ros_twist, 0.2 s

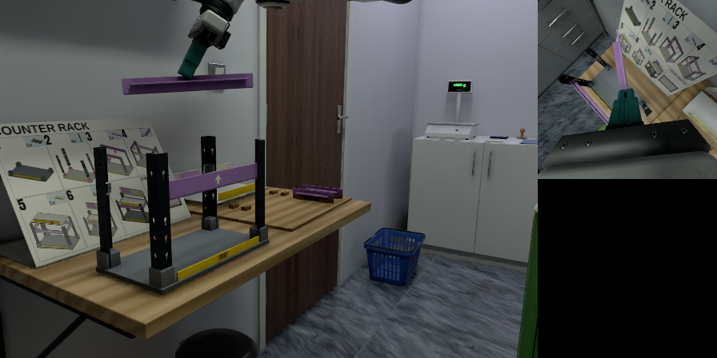R 584 382 373, 19 44 -88, 92 -40 0, 2. Base. Camera -191 927 318, 69 -70 -18, -71 -70 0

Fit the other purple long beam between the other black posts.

twist: {linear: {x: -0.059, y: 0.144, z: -0.116}, angular: {x: 0.04, y: -0.01, z: 1.09}}
gripper: {position: 0.000}
cmd_vel: {linear: {x: 0.000, y: 0.000}, angular: {z: 0.00}}
